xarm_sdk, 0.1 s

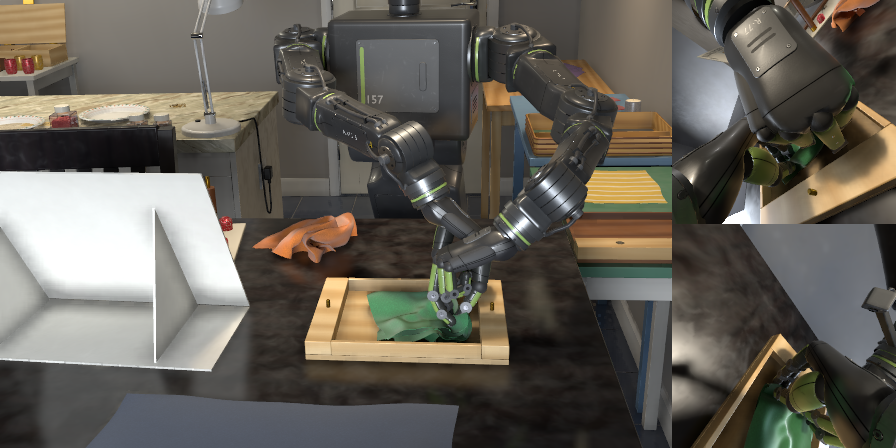R 572 180 947, 29 -12 -95, -14 98 -17, 0, tips 14 36 125, 23 50 125, 7 50 126, -10 43 56, -22 42 51. L 657 190 945, 20 -13 -97, -14 98 -16, 0, tips 16 -38 125, 26 -50 126, 6 -49 124, -10 -43 56, -22 -42 51. Base. Camera 1702 334 1482, -90 -27 -35, -27 96 -4
right.set_servo_cartesian([572.4, 180.1, 946.8, -170.0, 15.6, -169.0])
right.set_gripper_position(0)
right.move_thumb(14.1, 35.8, 124.6)
right.move_index(22.7, 49.8, 125.4)
right.move_middle(7.1, 50.1, 126.4)
right.move_ring(-10.0, 42.8, 56.0)
right.move_little(-21.8, 41.9, 51.2)
left.set_servo_cartesian([656.5, 190.3, 945.2, -170.7, 10.3, -170.0])
left.set_gripper_position(0)
left.move_thumb(16.5, -38.4, 124.6)
left.move_index(26.5, -50.3, 125.5)
left.move_middle(5.9, -48.9, 124.4)
left.move_ring(-10.1, -42.6, 55.9)
left.move_little(-21.9, -41.6, 50.7)
base.move(0.0, 0.0, 0.0)

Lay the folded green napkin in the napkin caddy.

right.set_servo_cartesian([572.3, 180.2, 946.9, -170.0, 15.6, -169.0])
right.move_thumb(19.1, 67.8, 109.7)
right.move_index(18.7, 34.8, 118.4)
right.move_middle(4.1, 34.1, 116.4)
right.move_ring(-10.1, 42.4, 56.1)
right.move_little(-21.1, 41.0, 51.8)
left.set_servo_cartesian([656.6, 190.8, 944.5, -170.7, 10.4, -170.0])
left.move_thumb(18.5, -69.4, 109.6)
left.move_index(19.5, -37.3, 119.5)
left.move_middle(4.9, -37.9, 117.4)
left.move_ring(-10.6, -42.1, 56.4)
left.move_little(-21.4, -41.4, 51.0)
